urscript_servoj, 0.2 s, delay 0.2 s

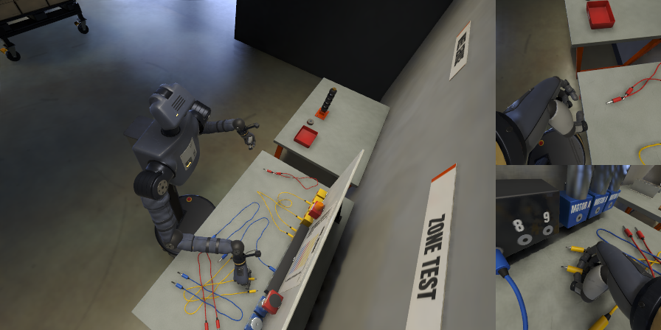R joints 14 19 -15 85 -18 -75 103, 581 -349 -4, 40 8 -91, 20 -98 1, 1, tips 18 34 106, 19 57 107, 6 44 69, -10 40 61, -21 39 55. L joints -21 24 25 139 23 -98 99, 362 375 139, 45 -43 -78, -9 -89 44, 14, tips 17 -26 106, 17 -67 108, 7 -44 74, -10 -40 66, -21 -39 60. Torso joints 815. Base. Camera 489 -573 1311, -8 57 -82, 95 30 11
servoj([0.2433, 0.3232, -0.2643, 1.4812, -0.3179, -1.3069, 1.8055]) # right
rq_move(252) # right
set_thumb([0.018, 0.034, 0.106]) # right
set_index([0.019, 0.057, 0.107]) # right
set_middle([0.006, 0.044, 0.069]) # right
set_ring([-0.010, 0.040, 0.061]) # right
set_little([-0.021, 0.039, 0.055]) # right
servoj([-0.3660, 0.4212, 0.4376, 2.4174, 0.4048, -1.7047, 1.7222]) # left
rq_move(218) # left
set_thumb([0.017, -0.026, 0.106]) # left
set_index([0.017, -0.067, 0.108]) # left
set_middle([0.007, -0.044, 0.074]) # left
set_ring([-0.010, -0.040, 0.066]) # left
set_little([-0.021, -0.039, 0.060]) # left
set_torso([0.815])
set_base([0.000, 0.000, 0.0000])

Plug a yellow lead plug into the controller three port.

servoj([0.2433, 0.3254, -0.2610, 1.4997, -0.3142, -1.3228, 1.7965]) # right
rq_move(255) # right
set_thumb([0.018, 0.038, 0.104]) # right
set_index([0.020, 0.052, 0.105]) # right
set_middle([0.006, 0.044, 0.064]) # right
set_ring([-0.010, 0.041, 0.058]) # right
set_little([-0.021, 0.041, 0.052]) # right
set_ring([-0.010, -0.040, 0.065]) # left
